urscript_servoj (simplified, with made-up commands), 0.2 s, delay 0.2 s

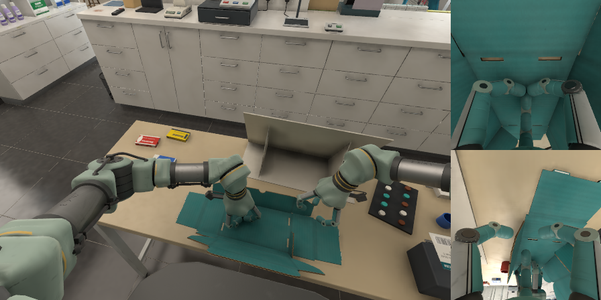R joints 83 35 -115 87 -95 60 49, 504 -163 44, -7 28 -96, -93 33 16, 45, tips 0 -30 132, 27 15 133, -26 15 133. L joints 57 24 -84 95 -143 91 71, 447 44 -1, -2 -17 -99, 88 46 -9, 6, tips 0 11 128, 8 -5 128, -11 -6 131. Torso joints 484. Base. Camera 104 18 671, 68 16 -71, 23 -97 0
right: servoj([1.4501, 0.6181, -2.0027, 1.5163, -1.6529, 1.0484, 0.8587])
right: rq_move(175)
right: set_thumb([0.000, -0.030, 0.132])
right: set_index([0.027, 0.015, 0.133])
right: set_middle([-0.026, 0.015, 0.133])
left: servoj([0.9970, 0.4147, -1.4682, 1.6572, -2.5040, 1.5818, 1.2466])
left: rq_move(243)
left: set_thumb([0.000, 0.011, 0.128])
left: set_index([0.008, -0.005, 0.128])
left: set_middle([-0.011, -0.006, 0.131])
set_torso([0.484])
set_base([0.000, 0.000, 0.0000])

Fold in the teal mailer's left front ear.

right: servoj([1.4607, 0.6232, -2.0082, 1.6326, -1.7096, 0.9598, 1.1734])
right: set_thumb([0.000, -0.031, 0.132])
left: servoj([0.9888, 0.4130, -1.4691, 1.6511, -2.4983, 1.5772, 1.2432])
left: rq_move(231)
left: set_thumb([0.000, 0.015, 0.132])
left: set_index([0.013, -0.007, 0.132])
left: set_middle([-0.012, -0.006, 0.132])
set_torso([0.480])
set_base([0.000, 0.000, 0.0002])
